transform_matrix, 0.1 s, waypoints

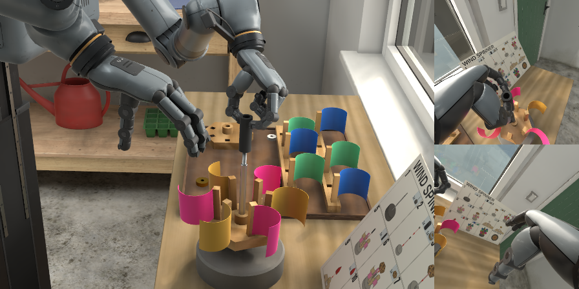R 466 -295 379, 22 1 -98, 97 6 22, 96, tips 17 -13 122, 29 106 123, 6 107 125, -18 107 121. L 515 -55 300, -16 -42 -89, -97 23 7, 7, tips 17 -29 107, 25 -60 109, 6 -45 63, -14 -43 56. Base. Camera 828 -1047 812, -31 83 -47, 93 36 2
right matrix: -0.062 0.974 0.218 0.466 0.998 0.061 0.012 -0.295 -0.002 0.219 -0.976 0.379; gripper: 0.096; thumb: 0.017 -0.013 0.122; index: 0.029 0.106 0.123; middle: 0.006 0.107 0.125; ring: -0.018 0.107 0.121
left matrix: -0.180 -0.970 -0.162 0.515 -0.876 0.232 -0.422 -0.055 0.447 0.066 -0.892 0.300; gripper: 0.007; thumb: 0.017 -0.029 0.107; index: 0.025 -0.060 0.109; middle: 0.006 -0.045 0.063; ring: -0.014 -0.043 0.056
base: 0.000 0.000 0.000

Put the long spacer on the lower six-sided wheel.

right matrix: -0.062 0.974 0.219 0.465 0.998 0.061 0.011 -0.294 -0.002 0.219 -0.976 0.379; index: 0.029 0.106 0.124
left matrix: -0.180 -0.970 -0.161 0.515 -0.876 0.233 -0.423 -0.054 0.448 0.065 -0.892 0.287; gripper: 0.000; thumb: 0.018 -0.034 0.105; index: 0.024 -0.051 0.104; ring: -0.013 -0.043 0.056
base: 0.001 0.000 -0.001
